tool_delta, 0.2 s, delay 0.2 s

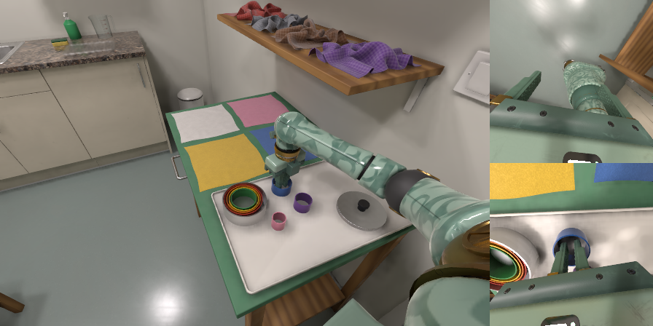R 115 528 488, 0 100 0, 84 0 54, 13. L -321 464 11, 0 100 1, 84 -1 54, 110. Base. Head -33 42. Camera 1378, 0 67 74, 100 0 0

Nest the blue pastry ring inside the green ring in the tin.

R499499500500500500519 L500500500 B500500500
